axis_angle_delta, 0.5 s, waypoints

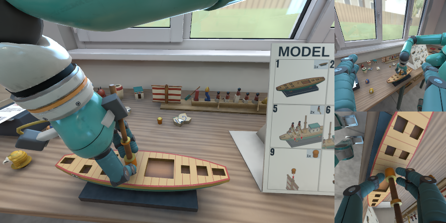R 362 -15 83, 12 -29 -95, 99 -1 13, 22, tips 0 -20 146, 12 19 146, -12 19 146. L 278 354 432, 50 -86 -11, -86 -51 -1, 126, tips 0 75 145, 12 -74 147, -12 -74 147. Base. Head -20 33. Camera 192 -30 290, 79 -29 -55, -34 -94 0

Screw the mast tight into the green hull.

right position: 0.0 -0.4 0.0; rotation: 0.00 0.00 1.00 63.4; gripper: 2.2; thumb: 0.0 0.1 0.0; index: 0.0 0.0 0.0; middle: 0.0 0.0 0.1
left position: 0.0 0.0 0.0; rotation: 0.91 0.40 -0.07 0.2
base: 0.0 0.0 0.0
head: 0.7 -0.2
